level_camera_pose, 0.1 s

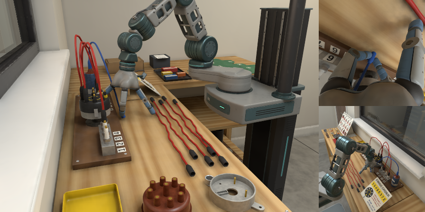R -150 393 977, -15 98 -11, 9 -10 -99, 9, tips 0 -13 157, 117 0 144, 0 15 158, -117 0 144. Base. Camera 1283, -1 36 93, 100 2 0
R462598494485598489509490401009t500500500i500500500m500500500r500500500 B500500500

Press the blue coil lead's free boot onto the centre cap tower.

R462598494485598489509490401000t500514493i493500505m500478487r507500505
